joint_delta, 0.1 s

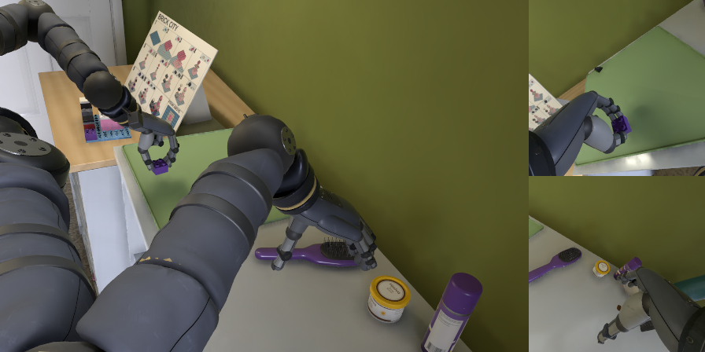R joints 67 109 -56 135 -108 73 -120, 370 -450 1050, 0 0 -100, 88 -48 0, 96, tips 15 -12 123, 21 106 124, 4 106 125, -13 107 122, -28 104 102. L joints 89 36 -103 129 43 -81 95, 447 68 912, 0 0 -100, -99 11 0, 25, tips 15 -27 124, 24 -67 126, 6 -67 124, -10 -41 58, -21 -41 53. Torso joints 676. Base. Camera -37 -701 1492, 62 56 -56, 71 -70 9

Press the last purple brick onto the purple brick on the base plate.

L524546521478542481503485t505461482i497523492m499518492r500500499l500499498 B500500500
